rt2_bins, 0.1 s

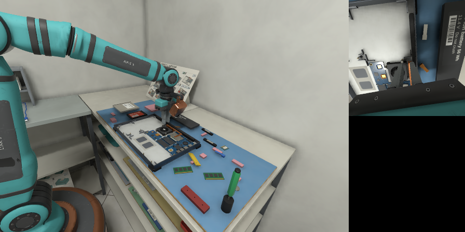R 656 45 59, 0 0 -100, 95 32 0, 18. Camera 328 -593 431, 46 78 -43, 87 -49 5

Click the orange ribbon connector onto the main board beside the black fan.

0 138 125 128 128 128 154 214
